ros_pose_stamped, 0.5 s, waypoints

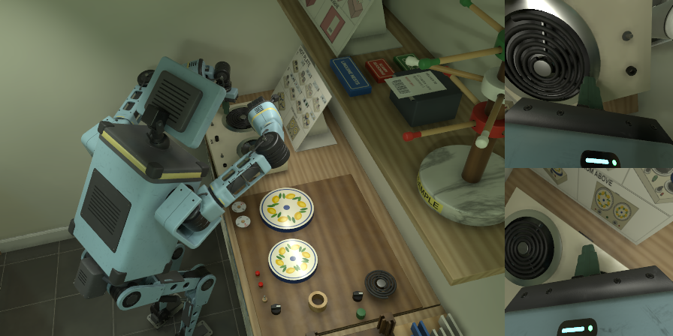R 664 -20 109, 48 20 -85, 33 -94 -4, 0. L 617 220 87, -1 0 -100, -48 88 1, 0. Base. Camera -410 -1169 1420, 45 55 -70, 73 -68 -6
right_pose: {position: {x: 0.6640, y: -0.0196, z: 0.1085}, orientation: {x: -0.950, y: -0.157, z: -0.264, w: 0.064}}
right_gripper: {position: 0.0000}
left_pose: {position: {x: 0.6167, y: 0.2202, z: 0.0872}, orientation: {x: 0.248, y: -0.969, z: -0.003, w: 0.003}}
left_gripper: {position: 0.0000}
base: {forward: 0.0000, left: 0.0000, turn_left: 0.000}

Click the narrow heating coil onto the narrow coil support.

right_pose: {position: {x: 0.6137, y: -0.2177, z: 0.1028}, orientation: {x: -0.977, y: 0.007, z: -0.213, w: 0.024}}
left_pose: {position: {x: 0.6165, y: 0.2212, z: 0.0957}, orientation: {x: 0.248, y: -0.969, z: -0.003, w: 0.002}}
base: {forward: 0.0000, left: 0.0001, turn_left: 0.000}
